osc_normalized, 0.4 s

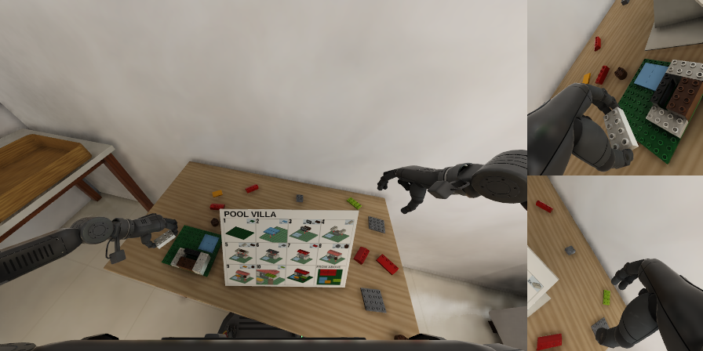R 367 -372 313, 0 0 -100, 97 26 0, 68, tips 15 5 124, 23 89 125, 6 89 125, -10 40 66, -21 39 59. L 341 365 95, 0 1 -100, -70 71 0, 58, tips 15 -10 124, 24 -83 125, 6 -83 125, -10 -42 56, -22 -41 51. Base. Head 0 47. Camera 70 0 724, 68 0 -73, 0 -100 0

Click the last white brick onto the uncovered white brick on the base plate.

[0.000, 0.000, 0.000, 0.000, 0.000, 0.000, -0.42, 0.000, 0.000, 0.000, 0.000, 0.000, 0.000, 0.000, 0.000, 0.000, 0.000, 0.000, 0.000, 0.000, 0.000, 0.000, -0.149, -0.151, -0.020, 0.000, 0.005, 0.398, 0.09, 0.000, 0.000, 0.000, 0.000, 0.000, 0.000, 0.000, 0.000, 0.000, 0.000, 0.000, 0.000, 0.000, 0.000, 0.000, 0.000, 0.000, 0.000, 0.000, 0.000]
